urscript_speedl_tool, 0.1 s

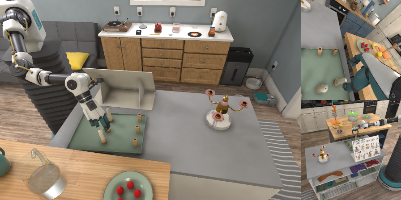R -250 634 531, 0 100 1, 68 1 -73, 62, tips 15 8 125, 24 84 125, 6 86 125, -10 41 66, -22 39 60. Base. Camera 798, -2 68 74, 100 3 0

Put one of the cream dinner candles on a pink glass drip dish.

speedl(in_tool([-0.056, -0.046, 0.068, 0.00, 0.00, 0.21]), a=5)
rq_move(145)
set_thumb([0.001, 0.026, 0.001])
set_index([0.000, -0.045, 0.001])
set_middle([0.000, -0.031, 0.001])
set_ring([0.000, 0.000, 0.000])
set_little([0.000, 0.000, 0.000])
set_base([0.000, 0.000, 0.00])
